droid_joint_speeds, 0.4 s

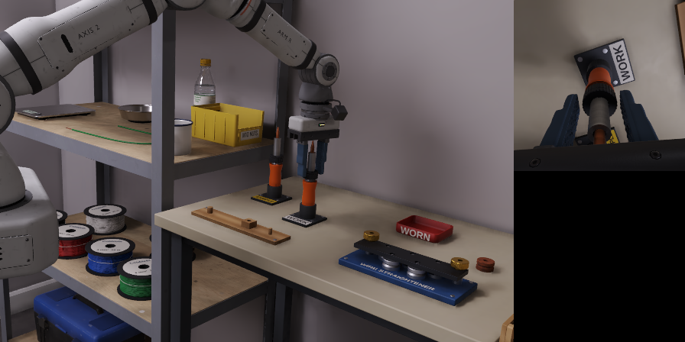R joints -6 55 66 0 59 -91, 742 74 118, 0 0 -100, -99 -12 0, 41. Torso joints 581. Base. Camera 30 -1004 449, 45 85 -26, 89 -46 5

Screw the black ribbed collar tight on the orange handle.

[0.00, -0.01, 0.01, 0.00, -0.02, -2.23, 0.63, 0.000, 0.000, 0.000, 0.000]
